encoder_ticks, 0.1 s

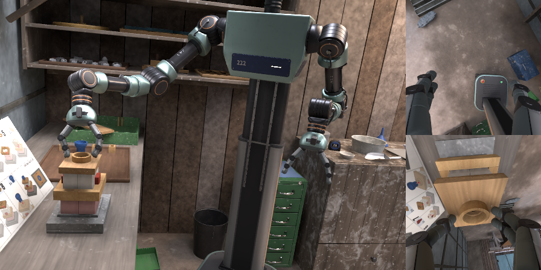R joints 35 26 60 45 -79 -134, 655 -389 1018, 38 32 -87, -52 85 8, 63, tips 0 -40 145, 12 40 147, -12 40 146. L joints -41 8 142 4 -84 97, 271 250 976, 30 0 -95, 0 -100 0, 126, tips 0 75 145, 12 -74 147, -12 -74 147. Torso joints 880. Base. Camera 1428 316 1377, -90 -36 -26, -39 91 10
2448,2348,2727,2560,1144,523,63,0,-40,145,12,40,147,-12,40,146,1583,2141,3665,2097,1097,3146,126,0,75,145,12,-74,147,-12,-74,147,880,0,0,2048

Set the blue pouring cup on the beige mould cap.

2446,2352,2743,2561,1134,535,63,0,-41,145,12,40,147,-12,40,146,1583,2142,3665,2097,1097,3146,126,0,75,145,12,-74,147,-12,-74,147,880,0,0,2048
